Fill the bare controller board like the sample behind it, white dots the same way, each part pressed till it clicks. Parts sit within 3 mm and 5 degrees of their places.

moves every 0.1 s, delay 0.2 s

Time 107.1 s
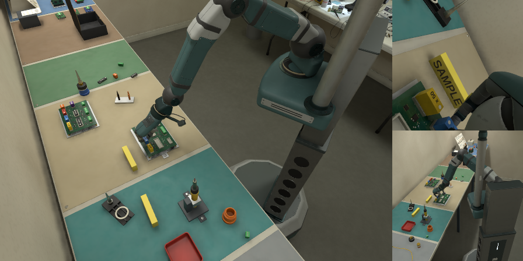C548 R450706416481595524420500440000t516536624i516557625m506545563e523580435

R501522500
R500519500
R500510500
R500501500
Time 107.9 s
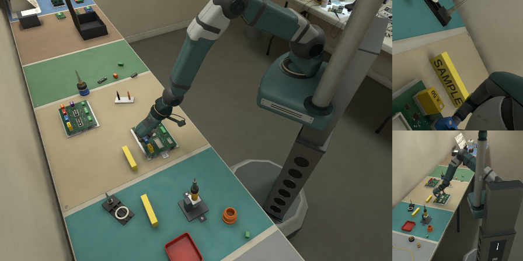C548 R450707416481595524420500440000t516536624i516557625m506545563e524580435

Rt502522491i504478490
Rt500501500i500499500
Rt500498500i499502500
Rt500496500i499504500
Rt500490499i500509499m500500502
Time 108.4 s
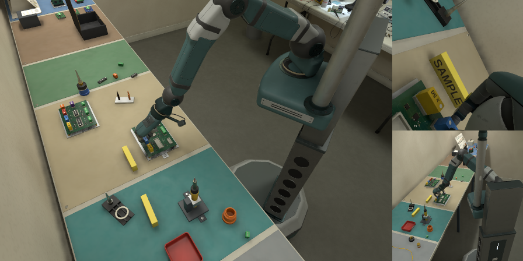C548 R450707416481595524420500440002t516535624i516559626m506545563e524579435

Rt500489500i500511499m500497504
Rt500493501i500507500m500499507
Rm500500506
R500494500m500500506
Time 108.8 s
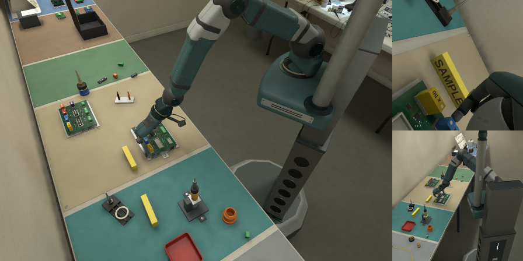C548 R450707416482595524420500440016t516525624i516569625m506543566e524580435

R500484500m500500505
R500469500m500500502
R500453500m500501502
R502443498
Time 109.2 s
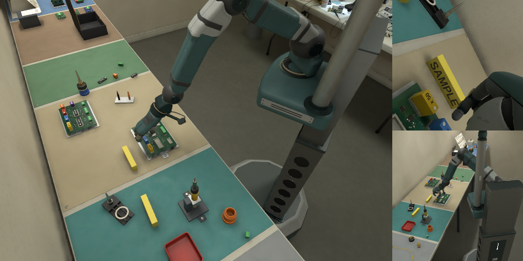C548 R450702416482595524420500440017t516524625i516570625m506543573e525577436

R506439494500499500500
R514441486500497500500
R523448477499495499500
R532459467499494499500
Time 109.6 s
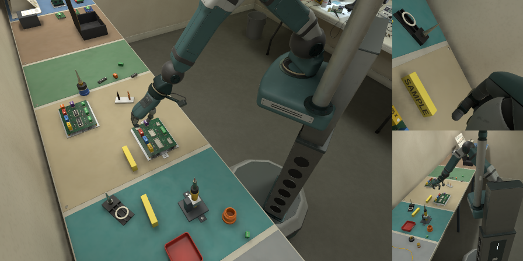C548 R452678414481595524421499438018t516524625i516570625m507544574e536562438

R539471460499492498500
R543482456499491498500
R545490453499490498500
R546495452498489498500
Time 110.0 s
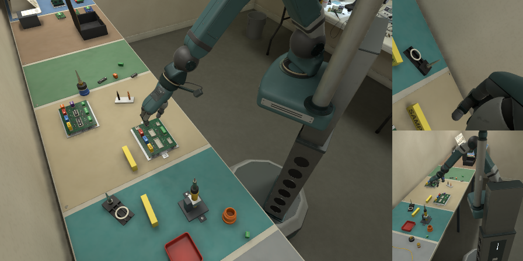C548 R466662400480596521428500431018t516524625i516570625m507544574e552550437

R546499451498489498500
R546500451498489498500
R547501450499488498500
R547501450499488498500
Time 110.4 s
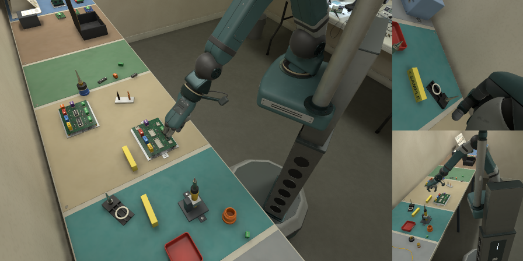C548 R482660383479596516438499421018t516524625i516570625m507544574e561546433

R548501450499488498500
R548502450499489498500
R548504450499489498500
R547509451499489498500
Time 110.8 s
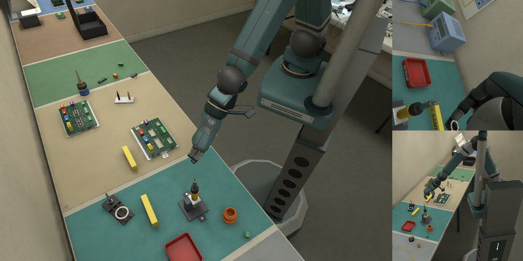C548 R504660360479597511455500411018t516524625i516570625m507544574e567545427

R546516452499489498500
R544526455499490498500
R541536458499491498500
R535545464499493498500
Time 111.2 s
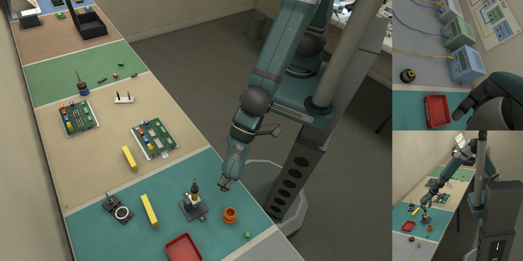C548 R522664340480598506470500405018t516524625i516570625m507544574e571548419

R529554471499494499500
R522559478499496499500
R515559485499497499500
R510553491
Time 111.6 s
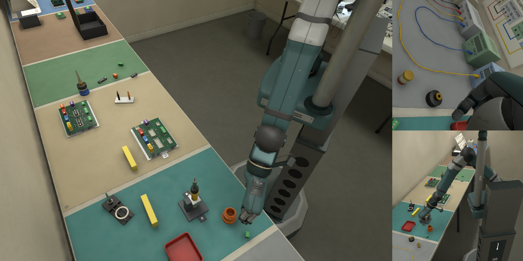C548 R535684327482598504479500402018t516524625i516570625m507544574e570558403

R506541496
R503525499
R501510500
hold
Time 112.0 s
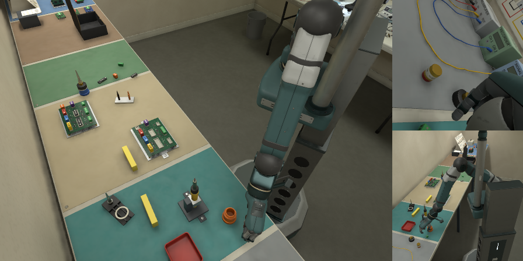C548 R538704323483598503481500402018t516524625i516570625m507544574e567573390

hold
R503504501500499500500
R506508501500498501500
R508513501500497501500
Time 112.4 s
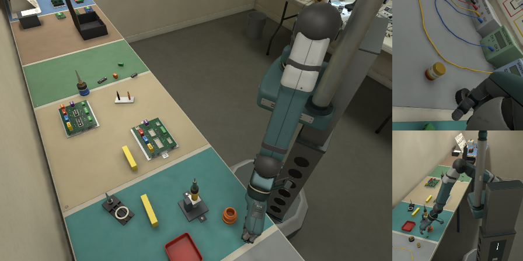C548 R538705323483598503481500402018t516524625i516570625m507544574e566575389

R507517501
R504515501500499500500
R502511501
R501505500
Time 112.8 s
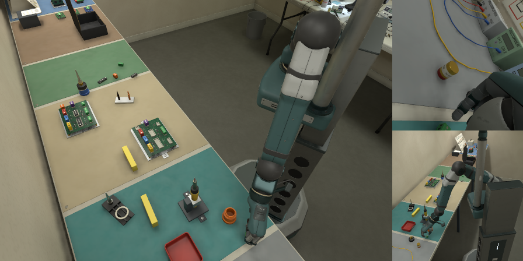C548 R541711324482598503484500401018t516524625i516570625m507544574e567578387

R500502500
hold
hold
Rt500506500i500496500
hold
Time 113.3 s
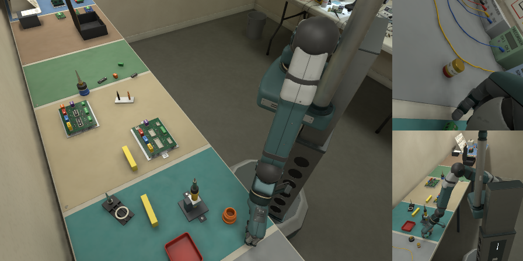C548 R541713324481598503484500401018t516524625i516570625m507544574e566581385

Rt499506500i499496500
Rt499505500i499496500
Rt500505500i500496500
Rt500505500i500495500
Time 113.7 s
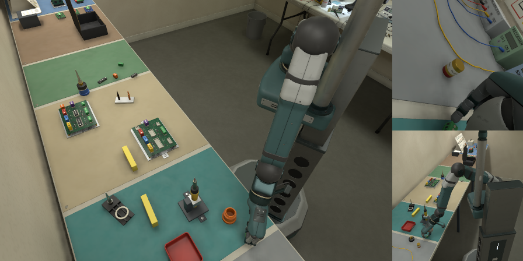C548 R541713324481598503484500401010t515530625i515566625m507544574e566581385

Rt500505500i501495500
Rt500504499i500496499
Rt501511496i502490497m500500497
Rt502518493i503484494
R500499500t502518493i503483494m500500497
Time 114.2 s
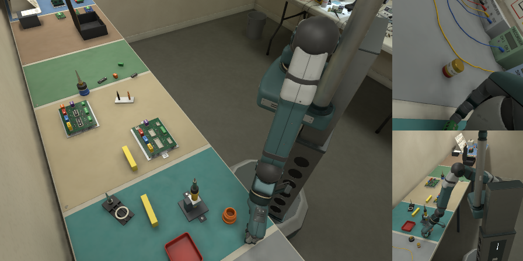C548 R541713324481598503484500401004t515534625i515563626m507544574e566581385

R500493501t502519493i503481493m500500497
R502487503m500500497
R506490513m500500497
R510496522m500500497
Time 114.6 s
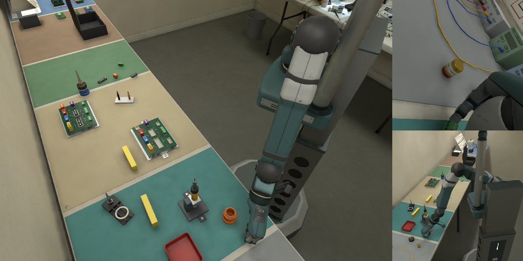C548 R541712324481598503484500401002t515536624i516562625m507544571e566580386

R509504522
R506508515m500500497
R503510507
R501508502m500500497
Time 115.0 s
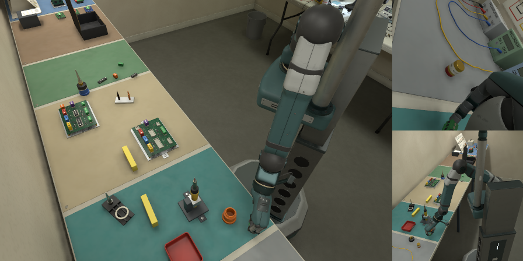C548 R545710331481598502484499401003t515535624i516562625m507544567e568576388

R500505500
hold
hold
Rt502514495i502486495m500501499
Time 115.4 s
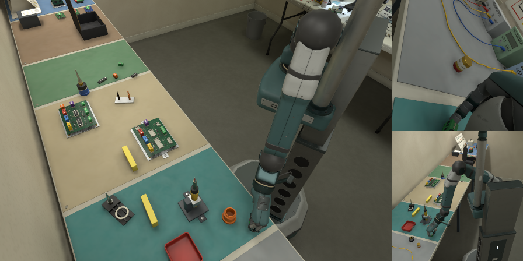C548 R545713333481598502484500401003t515535624i516562625m507544564e567578387

Rt500505499i500495499m500501500
Rt500499500i500501500m500500501
Rt500497500i500503500m500499501
Rt500495500i500505500
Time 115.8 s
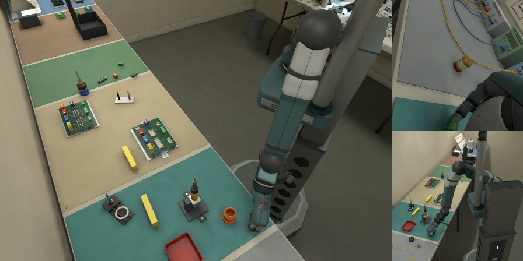C548 R545713333481598502484500401004t515534625i516562626m507545563e567578387

Rt500490500i500508500m500499504
Rt500492500i500505500m500500506
Ri500502500m500499507
Rm499500506
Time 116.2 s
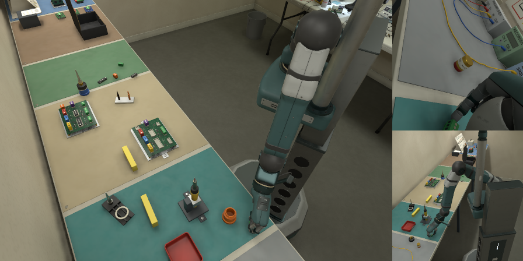C548 R545714333482598503484500401014t515527625i516569626m507543566e567578387

Ri499499500
R500498500
R500490500m500500502
R501482500502498501500
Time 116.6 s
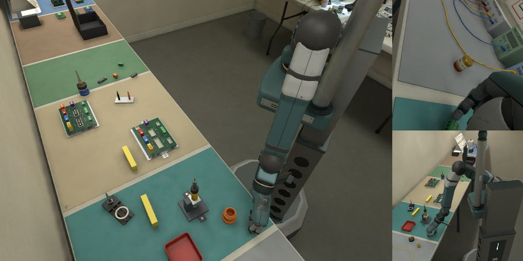C548 R545714333482598503484500401017t515524624i515570626m506543573e567578387

R502482498508489504500
R504487496514480508500m500501500
R504493494517475509500
R505497494519472509500
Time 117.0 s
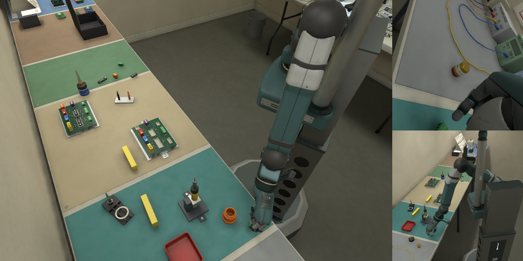C548 R546707332477597508495507400017t515524624i515570626m506543574e569573389

R505499495519470508500
R505499495518469507500
R505500495518469505500
R505500496517469504500
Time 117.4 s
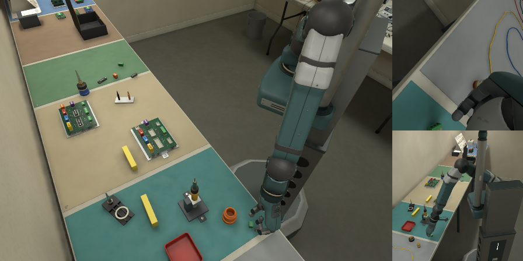C548 R547706331458589520533535412018t515524624i515570626m506544574e571573389

R504499497516468503500
R504499497516468501500
R504498497515470500500
R503499497513472499500
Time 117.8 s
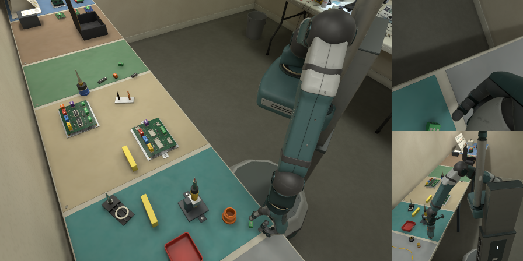C548 R548705329444581518565556448018t515524624i515570626m506544574e573577385

R501499498509479499500
R501500499506487499500
R501499500503494499500
hold
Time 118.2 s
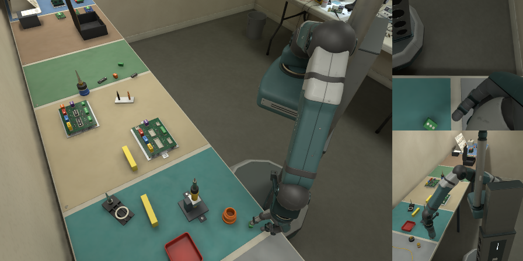C548 R549705327441580510578560484018t515524624i515570626m506544574e574581382

R500500500
hold
Rt504491500i505497500m499495492
Rt504481500i505482496m499497490
Ri504479493
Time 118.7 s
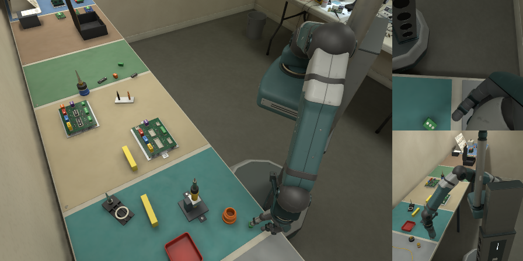C548 R549705327441580510579560487018t515524624i515569626m506543574e574582382

Ri501479492
Ri500485491
Ri500489492
Ri500493493
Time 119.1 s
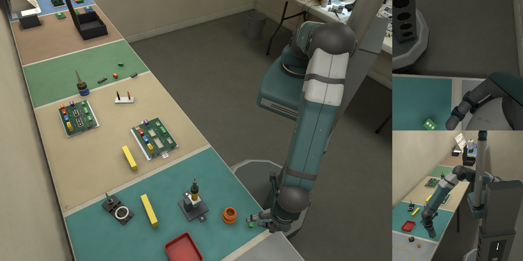C548 R549705327441580510579560487022t519506625i520546618m505541564e574582382

hold
hold
hold
R500507503
R500514506500499500500
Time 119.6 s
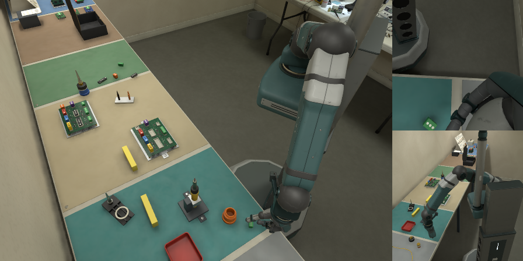C548 R549705327441580510579560487018t519505624i520537610m505541564e574582382

R501522508500498500500
R501526508500498500500
R501523506
R500515503
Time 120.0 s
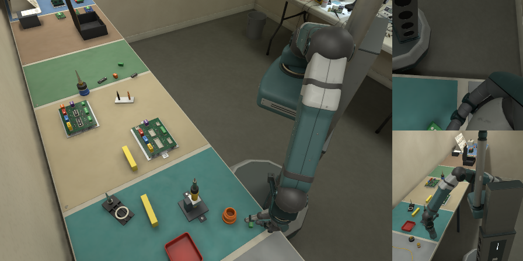C548 R549710329440580509579560488019t519505624i520537610m505541564e574585381

R500507501
R500502500
hold
hold
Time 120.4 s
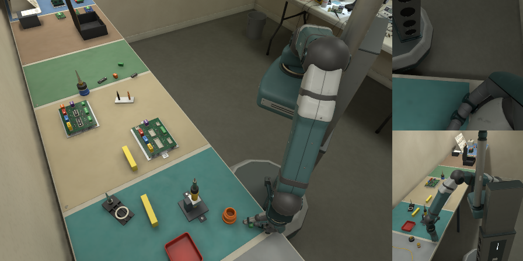C548 R549717331440580509579560489019t519505624i520537610m505541564e573589379

Rt499507500
Rt497506500
Rt498506500
Rt499505500
Rt500505500
hold
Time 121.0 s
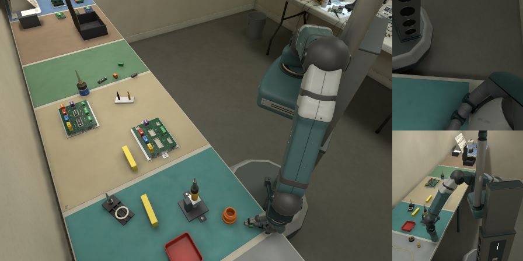C548 R549718331440580508579560489013t517511624i520537610m505541564e573589379

Rt500504500
Rt501503500i500499499
hold
hold
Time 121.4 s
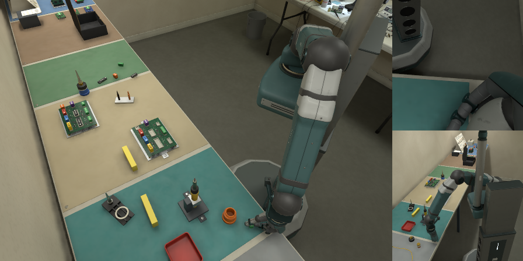C548 R549718331440580508579560489010t517513625i520537610m505541564e573589379

R500500499500503500500i500499499
R499500498500507500500
R499501498500512500500
R498501497500517500500
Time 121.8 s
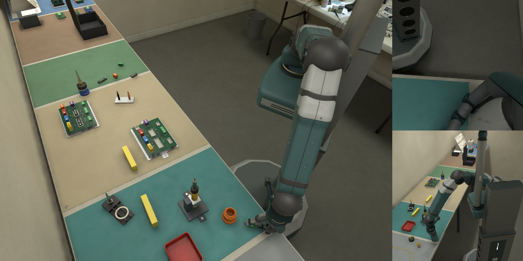C548 R549717331441580509579560488010t517514625i520537610m505541564e573589379

R498500496500523500500
R497500495499527500500
R496500495499528500500
R495500496500528500500
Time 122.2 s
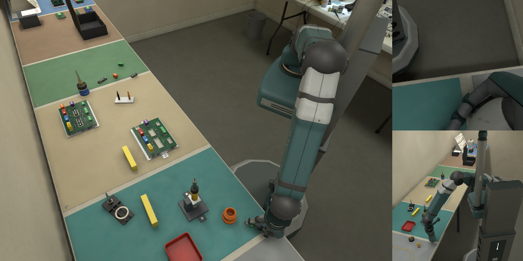C548 R549718330445580524574560469010t517513625i520536609m505541564e572591378

R495500496500528500500
R494500496500528500500
R494501497500528500500
R494501498500528500500
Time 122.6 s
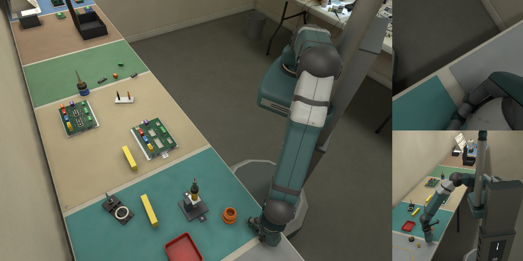C548 R548718329459580544554560441010t517514625i520536609m505541564e570594378

R494500499499528500500
R494500500499527500500
R495500500500524500500
R495500500500520500500
